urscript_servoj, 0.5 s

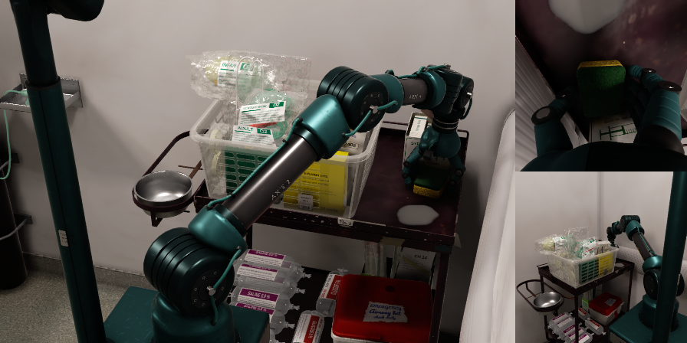R joints 34 56 55 -13 70 -100, 654 -380 866, 1 8 -100, 20 98 8, 79, tips 0 -50 144, 35 48 146, 12 48 146, -12 48 146, -35 48 146. Camera -924 -443 1822, 81 26 -52, 30 -95 -2
servoj([0.5926, 0.9857, 0.9552, -0.2323, 1.2267, -1.7396])
rq_move(95)
set_thumb([0.000, -0.050, 0.144])
set_index([0.035, 0.048, 0.146])
set_middle([0.012, 0.048, 0.146])
set_ring([-0.012, 0.048, 0.146])
set_little([-0.035, 0.048, 0.146])

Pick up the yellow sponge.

rq_move(146)
set_thumb([0.000, -0.037, 0.144])
set_index([0.035, 0.033, 0.146])
set_middle([0.012, 0.033, 0.146])
set_ring([-0.012, 0.033, 0.146])
set_little([-0.035, 0.033, 0.146])
